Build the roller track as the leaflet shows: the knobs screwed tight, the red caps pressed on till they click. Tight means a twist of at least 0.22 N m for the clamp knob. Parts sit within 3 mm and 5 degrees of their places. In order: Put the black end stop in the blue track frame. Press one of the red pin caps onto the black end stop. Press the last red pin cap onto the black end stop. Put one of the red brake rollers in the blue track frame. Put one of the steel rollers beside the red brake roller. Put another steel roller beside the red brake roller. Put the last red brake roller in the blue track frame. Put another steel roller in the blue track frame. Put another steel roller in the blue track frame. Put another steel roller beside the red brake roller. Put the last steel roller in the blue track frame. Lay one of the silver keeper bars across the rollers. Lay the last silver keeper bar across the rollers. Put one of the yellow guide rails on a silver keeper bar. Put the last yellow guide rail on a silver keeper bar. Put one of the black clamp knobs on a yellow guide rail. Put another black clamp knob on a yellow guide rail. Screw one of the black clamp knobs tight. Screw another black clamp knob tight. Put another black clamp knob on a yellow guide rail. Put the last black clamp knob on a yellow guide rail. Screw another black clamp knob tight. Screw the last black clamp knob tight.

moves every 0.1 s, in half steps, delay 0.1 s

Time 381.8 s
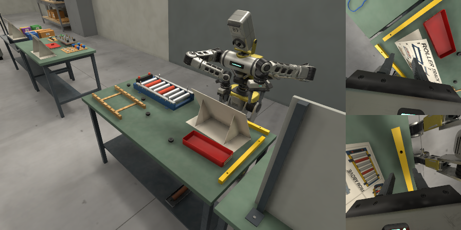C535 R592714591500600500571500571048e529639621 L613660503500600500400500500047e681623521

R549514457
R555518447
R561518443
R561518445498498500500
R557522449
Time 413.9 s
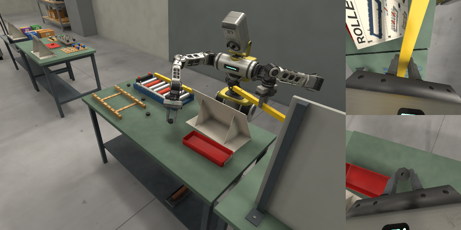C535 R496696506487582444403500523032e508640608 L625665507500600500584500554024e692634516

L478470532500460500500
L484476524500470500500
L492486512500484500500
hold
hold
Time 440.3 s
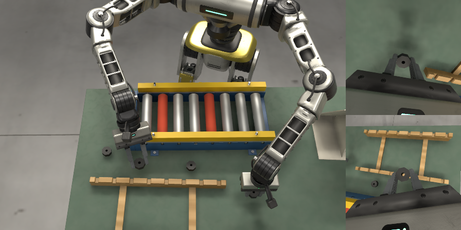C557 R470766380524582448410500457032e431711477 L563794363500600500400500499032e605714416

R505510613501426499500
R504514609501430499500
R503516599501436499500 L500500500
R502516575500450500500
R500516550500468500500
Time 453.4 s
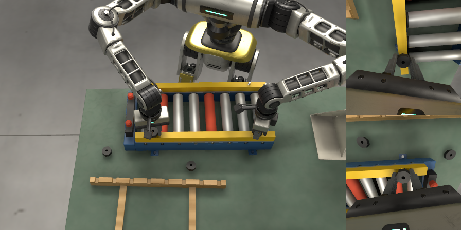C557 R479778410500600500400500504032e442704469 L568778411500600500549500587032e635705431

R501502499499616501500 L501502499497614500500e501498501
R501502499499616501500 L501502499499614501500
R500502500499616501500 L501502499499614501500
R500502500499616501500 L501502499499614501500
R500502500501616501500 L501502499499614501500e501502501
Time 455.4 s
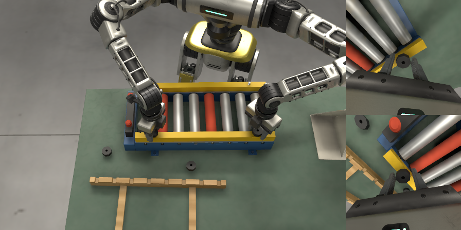C557 R479778410500600500520500598044e444698468 L569778411499600499580500440044e636706432

R500500500500388500500 L500500500500388500500
R500500500500388500500 L499500499500388500500
R500500500500390500500 L500500500501388501500
R500500500500390500500 L500500500501390501500e500500500
R500500500500388500500 L500500500500390500500
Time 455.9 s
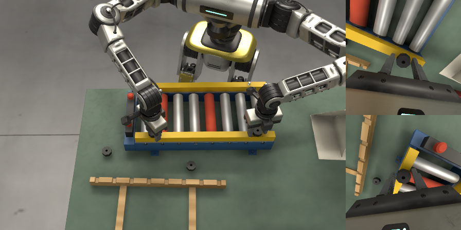C557 R479778410500600500424500565044e442703469 L569778411499600500591501542044e636705432

R500502500500388500500 L500500500500388500500e501492501
R500502500500390500500 L500500500501388501500
R500500500500390500500e499502501 L500500500500390503500
R500500500500390500500 L500500500500390500500
R500500500500388500500 L500500500500388500500
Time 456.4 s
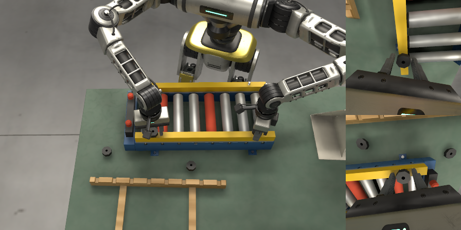C557 R479779410500600500403500475044e441705469 L569778411499600499518501598044e636705432

R500500500500388500500 L500500500500388500500e500494500
R500500500500390500500 L500500500501390501500
R500500500500390500500 L499500499501390501500
R500500500501388501500 L500502500500388500500e500498500
R501500499500388500500 L500500500500388500500
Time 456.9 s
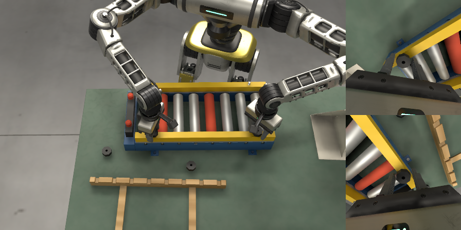C557 R479778410500600500486500401044e440708469 L569778411500600499416500554044e635704432

R500500500500390500500 L500498500500390500500
R500500500500390500500 L500500500501388501500e500496500
R500500500500388500500 L500500500501388501500
R500500500500388500500 L500500500500390500500
R500500500500390500500 L500502500500390500500e497494500
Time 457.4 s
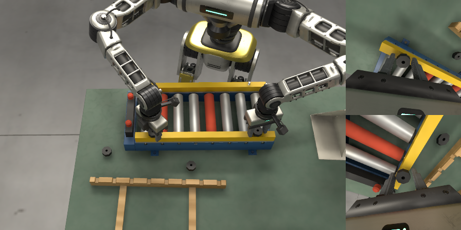C557 R479778410500600499580500440044e440710469 L569778411499600499412499453044e635704432

R500500500501390501500e503502497 L500500500500388500500
R500500500501388501500 L500498500501388501500
R500500500500414500460 L500500500501414501460
R500502500500460500460 L500502500500460500460
R500500500500490500460 L500500500500492500464
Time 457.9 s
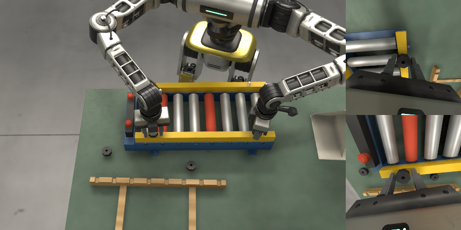C557 R479778410500600500599500517033e439711469 L569778411499600499474499403033e635703432

R500500500500500500490 L500500500500500500500
R500500500500528500490 L500500500500526500500
R500500500500572500490 L500500500500572500500
R500500500500602500500e501488501 L500500500499602499500
R500500500500612500500 L500500500499610499500e500498500
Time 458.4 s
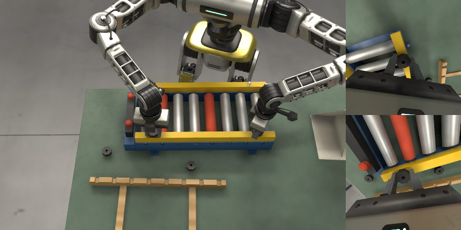C557 R479778410500600500596500471032e440710469 L569778411499600500434499425032e636704432

R500500500500612500500 L500500500499610499500
R500500500500612500500 L500500500499612499500
R500500500499612501500 L500500500497612500500e501498501
R501500499499612501500 L500500500497612500500
R501500499500614500500 L500500500497612500500
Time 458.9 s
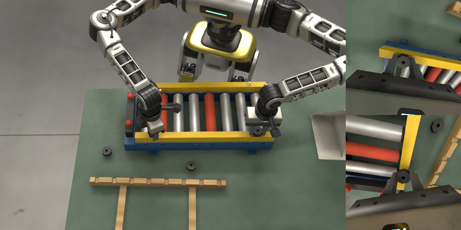C557 R479778410500600500530500405032e440709469 L568778411499600500401499511032e635704432

R501500499499614501500 L500500500497610500500
R501500499499612501500 L500500500497610500500e501496501
R501500499499612501500 L500500500497612500500
R501500499499612501500e506486497 L500500500497612500500
R501500499499612501500 L501500499497612500500
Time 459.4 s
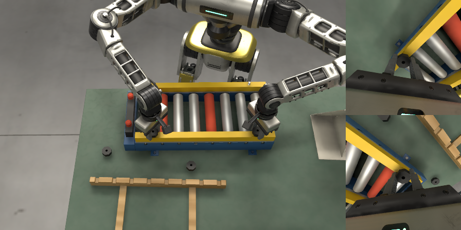C557 R479779410500600500423500437032e441706469 L568778411500600500472500596032e635704431

R501500499499612501500 L501500499497612500500
R501500499499612501500 L501500499497612500500
R501500499499614501500e506484500 L501498499497612500500e503498503
R501498499499614501500 L501498499497610500500
R501498499499612501500 L501498499497610500500
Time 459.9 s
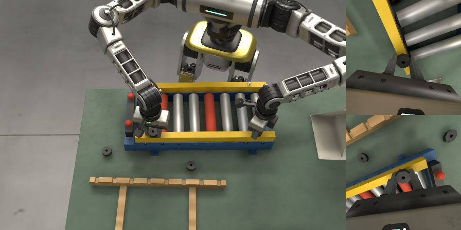C557 R479779410500600500408500539032e442703469 L568778411500600500571500571032e635705431

R501498499499612501500 L501498499497612500500e501498501
R500498500499612501500 L501498499497612500500
R500498500499612501500 L501498499499612501500
R500498500499612501500 L501498499499612501500
R500498500500612500500e511480497 L501498499499610501500e503498503
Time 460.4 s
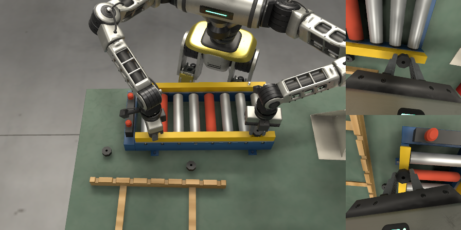C557 R479779410500600500490500600032e443700468 L569778411500600500596500472032e636706431

R500498500500612500500 L501498499499610501500
R500498500500614500500 L501498499499612501500
R500498500500588500500 L500498500499586501500
R500498500500540500500 L500498500499540501500
R500498500500510500500
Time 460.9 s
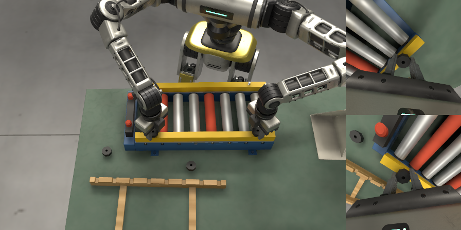C557 R479779410500600500566500575032e445697468 L569778411500600500547500411032e636706431

hold
L500498500499500501500
hold
hold
R500496500 L500496500
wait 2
R500496500500500500514 L500496500499500501515
R500496500500500500511 L500496500499500501512
hold
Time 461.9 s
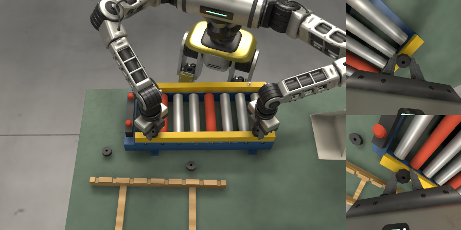C557 R479778410500600500567500574044e445697468 L569778411500600499545499411046e636706432

hold
R500500500500474500500 L500502500501474501500e501494501
R500500500501430501500 L500500500501430501500
R500502500501400501500 L500498500500400500500
R500502500500390500500 L500500500500390500500e500494500
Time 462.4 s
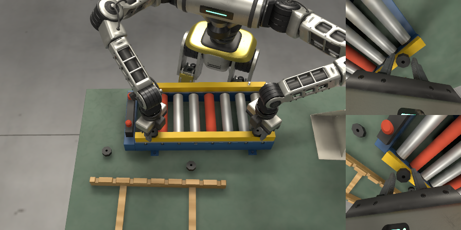C557 R479778410500600500537500593043e444699468 L569778411499600499573500432044e636706432

R500500500500390500500 L500500500501390501500
R500500500500390500500 L500500500501390501500
R500500500500390500500 L500502500501388501500
R500500500500390500500 L500500500501388501500e501496501
R500500500500388500500 L500500500500390500500
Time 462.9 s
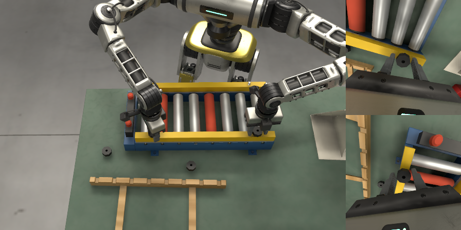C557 R479778410500600500446500584043e443702469 L569778411499600499598501521044e636706432

R500500500500388500500 L500500500500390500500
R500500500500390500500e497504500 L500500500501388501500e501500501
R500500500500390500500 L500500500501388501500
R500500500500390500500 L500500500500390500500e500494500
R499500501500390500500 L500500500500390500500
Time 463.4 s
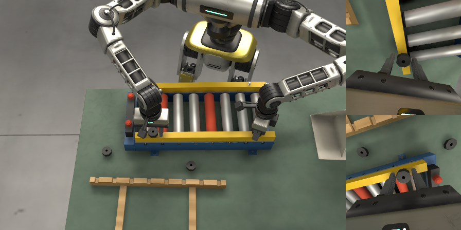C557 R479778410500600500402500483043e441705469 L569778411499600499519501598044e636705432

R500500500500390500500 L500500500501390501500
R500500500500388500500 L500500500501390501500e501498501
R500500500501388501500 L500500500500388500500
R500500500500390500500 L500498500500388500500
R500500500500390500500e499502501 L500500500500390500500e499498499
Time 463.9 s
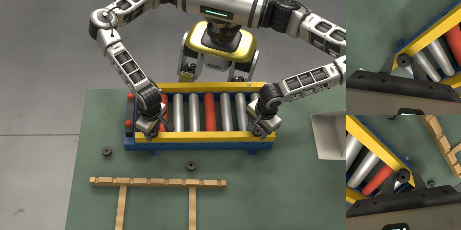C557 R479778410500600500458500409043e440708469 L569778411500600499430500572044e636704432

R500500500500390500500 L500500500500390500500
R501500499500390500500 L500500500501390501500e501494501
R500500500500390500500 L500500500501388501500
R500500500500388500500 L500500500500388500500
R500500500500388500500 L500500500500390500500
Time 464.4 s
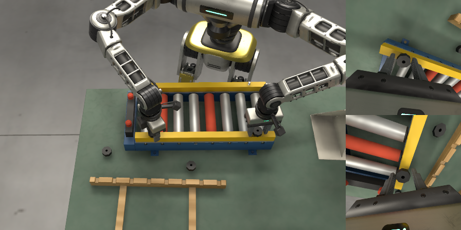C557 R479778410500600499567500425043e440710469 L569778411499600500407499464044e636704432

R500500500501390501500 L500500500500390500500e500496500
R500500500501390501500 L500500500501390501500
R500500500500416500460 L500500500501414501460
R500500500500460500460 L500500500500458500460
R500500500500490500462 L500500500500490500464
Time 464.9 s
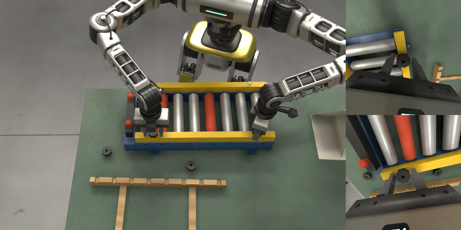C557 R479778410500600500600500506033e439711469 L569778411499600499472499404033e636704432

hold
R500500500500526500500 L500500500499526499500e496494498
R500500500500570500500e501488501 L500500500499572499500
R500500500500602500500 L500500500499602499500
R500500500500610500500 L500500500499610499500e500496500
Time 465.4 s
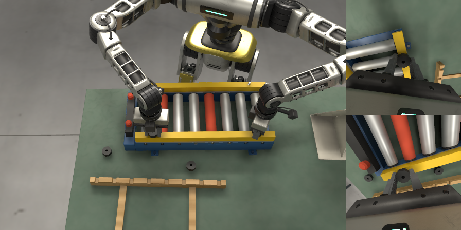C557 R479778410500600500596500473032e440710469 L569778411499600500441499420032e636704432

R500500500500610500500 L500500500499610499500
R500500500500610500500 L500500500499612499500
R500500500500612500500 L501500501497612500500
R500500500500612500500 L501500501497610500500e501498501
R500500500499610501500 L501500501497610500500
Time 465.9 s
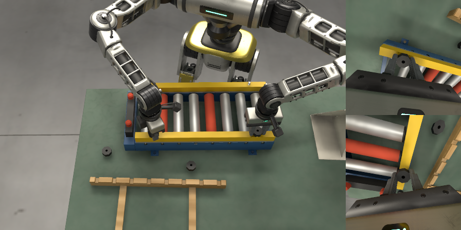C557 R478778410500600500533500406032e440709469 L568778411499600500400499502032e636704432

R500500500499610501500 L501500501497612500500
R501500499500612500500 L501500501497612500500
R501500499499612501500e504488499 L501500501497612500500e503498503
R501500499499610501500 L501500501499612499500
R501500499499610501500 L503500500499610499500
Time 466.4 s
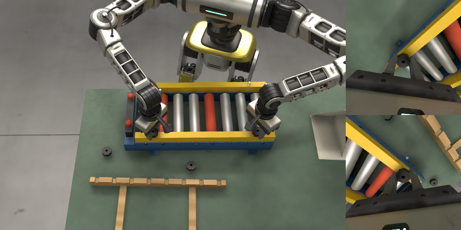C557 R479778410500600500426500433032e441706469 L568778411499600500463500593032e635704432

R501500499499610501500 L503500500497610500500
R501500499499610501500e504486499 L503500500497612500500e503500503
R500500497499612501500 L503500500497612500500
R500500497499612501500 L501500499497610500500
R499498499499610501500 L501498499497610500500e501498501
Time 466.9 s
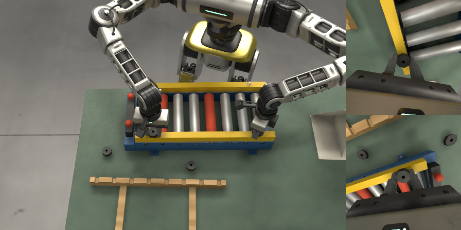C557 R479778410500600500405500532032e442704469 L568778411499600501564500577032e636705431

R499498499499610501500 L501498499496612501500
R499498499499612501500e509482497 L501498499496612501500
R499498499499612501500 L501498499496610501500
R499498499499610501500 L501498499496610501500e503498503
R499498499499610501500 L501498499496612501500
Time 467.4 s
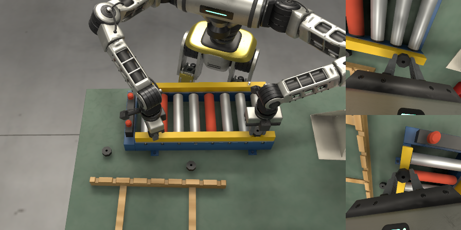C557 R479778410500600500471500596032e443701469 L569778411500600501600500493032e635705431

R499498499499612501500 L501498499497612500500
R499498499500612500500 L501498499499612501500
R499498499500584500500 L500498500499586501500e503498503
R500498500500540500500 L500498500499540501500
hold
